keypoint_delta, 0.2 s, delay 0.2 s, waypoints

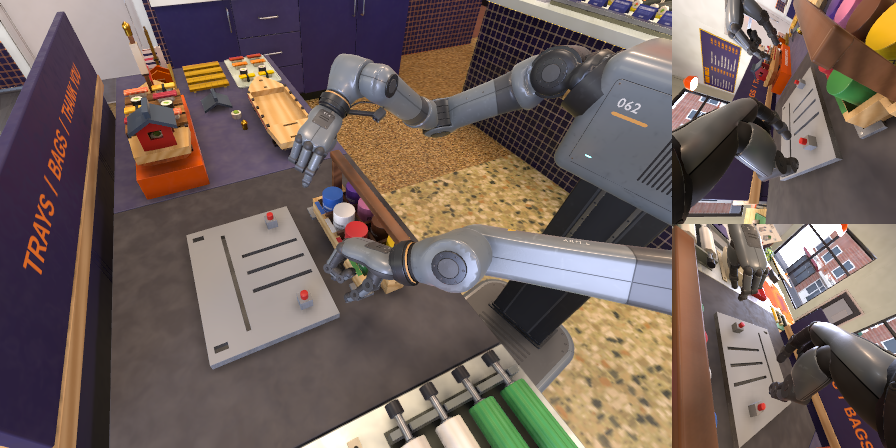R -57 434 549, -37 92 -14, -32 -27 -91, 20, tips 17 20 124, 25 69 125, 6 44 75, -13 41 67. L 13 496 321, -49 86 -15, 62 22 -75, 17, tips 17 -21 123, 25 -66 124, 6 -44 75, -13 -40 66. Base. Camera 620, 0 73 69, 100 -1 0

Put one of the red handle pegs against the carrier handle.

R466532517470485478492487483t500504499i500499500m500501500r500499500 L457531514467482503481484502t500497500i500498500m500501501r500500501 B500500500
